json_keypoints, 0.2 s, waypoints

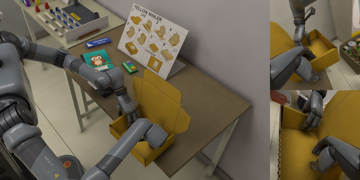R 552 -271 838, 2 -1 -100, 45 89 0, 28, tips 15 24 123, 25 66 124, 6 70 124, -15 71 121. L 485 -123 851, -13 -7 -99, -37 93 -2, 41, tips 17 -20 124, 26 -76 125, 6 -79 125, -15 -79 121. Base. Camera 231 -826 1833, 28 64 -72, 92 -40 0
{"right": {"points": [549.1, -269.7, 958.3, 541.0, -292.5, 838.3, 562.7, -249.9, 838.3], "thumb": [15.1, 23.7, 122.5], "index": [25.3, 66.2, 123.5], "middle": [5.6, 69.9, 124.0], "ring": [-14.8, 71.2, 120.6]}, "left": {"points": [500.5, -114.5, 969.7, 473.7, -94.7, 850.4, 496.7, -151.6, 851.6], "thumb": [17.1, -19.5, 123.6], "index": [26.2, -76.1, 125.0], "middle": [5.6, -78.6, 124.9], "ring": [-15.5, -79.0, 121.1]}, "base": [0.0, 0.0, 0.000]}

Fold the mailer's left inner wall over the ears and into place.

{"right": {"points": [548.8, -270.7, 942.3, 539.7, -292.7, 822.4, 560.7, -251.1, 822.2], "thumb": [17.0, 26.5, 122.6], "index": [25.2, 69.6, 124.7], "middle": [5.6, 70.0, 124.0], "ring": [-15.2, 71.6, 120.5]}, "left": {"points": [502.7, -115.2, 965.9, 476.0, -96.7, 846.8, 497.7, -150.4, 847.7], "thumb": [17.1, -23.5, 123.6], "index": [26.2, -76.9, 124.7], "middle": [5.6, -77.9, 124.9], "ring": [-15.5, -78.4, 121.2]}, "base": [0.1, 0.0, 0.000]}
